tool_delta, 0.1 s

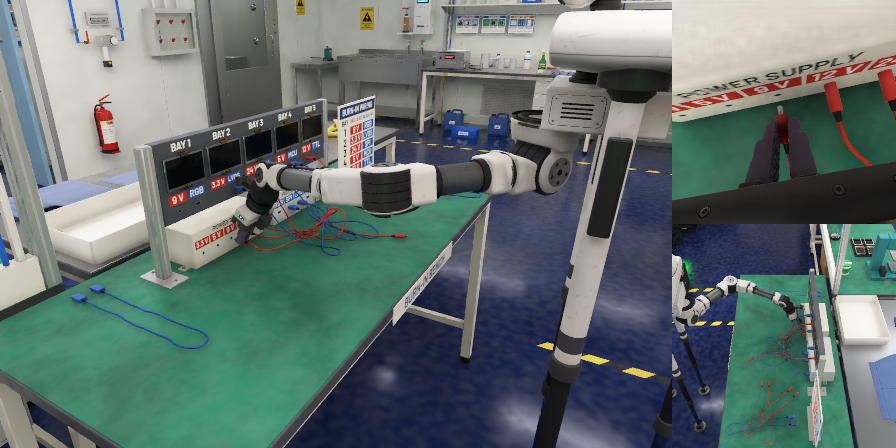R -255 542 1170, -44 86 26, 50 -1 86, 11. Base. Camera 587, 0 39 92, 100 1 0

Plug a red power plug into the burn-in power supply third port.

R505500503501499500489
